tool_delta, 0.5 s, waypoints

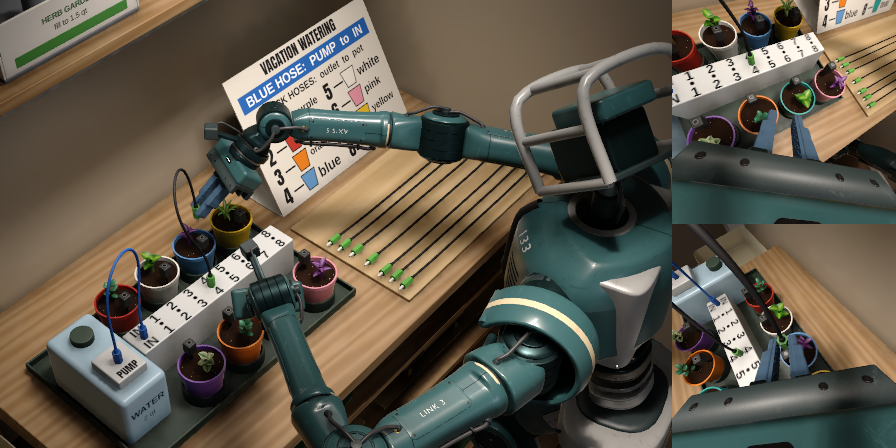R -235 1308 1405, -65 70 -31, -45 -2 89, 14. L -110 1321 1186, -11 76 64, 98 -1 18, 22. Base. Camera 1488, 0 69 72, 100 -1 0

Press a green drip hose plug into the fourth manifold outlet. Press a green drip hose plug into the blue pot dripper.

R497501506500500500486 L501502500500499501500 B500500500
